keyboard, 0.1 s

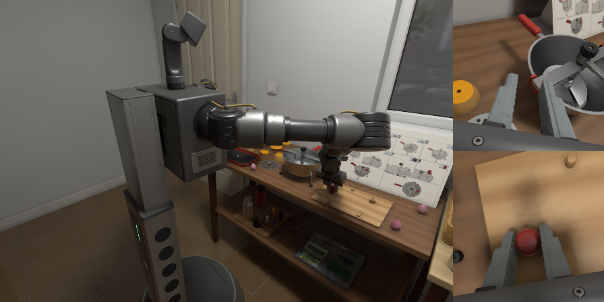R 469 585 885, 35 87 34, 69 0 -72, 25. L 246 441 1149, 91 42 4, 4 0 -100, 24. Base. Camera 623, -1 41 91, 100 2 0

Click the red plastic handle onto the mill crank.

R> a2 r16 w1 q1 x11
